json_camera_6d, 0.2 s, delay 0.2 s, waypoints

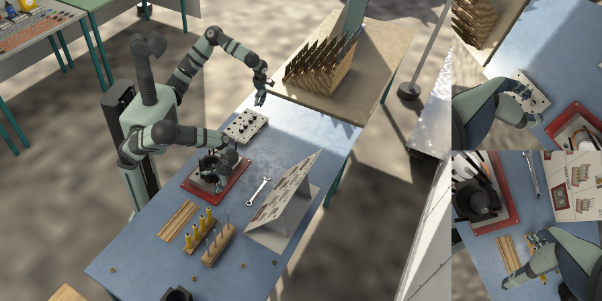R -68 125 1499, -80 27 54, 57 63 53, 81, tips 13 -10 103, 18 89 104, 3 90 105, -11 91 102. L 159 -228 1763, -30 91 28, -45 12 -88, 40, tips 12 -13 104, 20 -65 105, 6 -66 106, -8 -34 55. Base. Camera 1428, -1 -68 -74
{"right": {"position": [-0.068, 0.125, 1.499], "rotation": [0.196, -0.729, 0.656, 0.570, 0.629, 0.529], "gripper": 0.081, "thumb": [0.013, -0.010, 0.103], "index": [0.018, 0.089, 0.104], "middle": [0.003, 0.090, 0.105], "ring": [-0.011, 0.091, 0.102]}, "left": {"position": [0.159, -0.228, 1.763], "rotation": [0.840, 0.390, -0.377, -0.453, 0.122, -0.883], "gripper": 0.040, "thumb": [0.012, -0.013, 0.104], "index": [0.020, -0.065, 0.105], "middle": [0.006, -0.066, 0.106], "ring": [-0.008, -0.034, 0.055]}, "base": [0.000, 0.000, 0.000]}

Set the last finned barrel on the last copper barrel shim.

{"right": {"position": [-0.090, 0.192, 1.426], "rotation": [-0.030, -0.737, 0.675, 0.575, 0.540, 0.614], "gripper": 0.081, "thumb": [0.013, -0.010, 0.103], "index": [0.018, 0.088, 0.104], "middle": [0.003, 0.089, 0.105], "ring": [-0.011, 0.091, 0.102]}, "left": {"position": [0.159, -0.228, 1.763], "rotation": [0.840, 0.393, -0.373, -0.450, 0.120, -0.885], "gripper": 0.041, "thumb": [0.013, -0.013, 0.104], "index": [0.020, -0.065, 0.105], "middle": [0.005, -0.066, 0.106], "ring": [-0.008, -0.034, 0.055]}, "base": [0.000, 0.000, 0.000]}
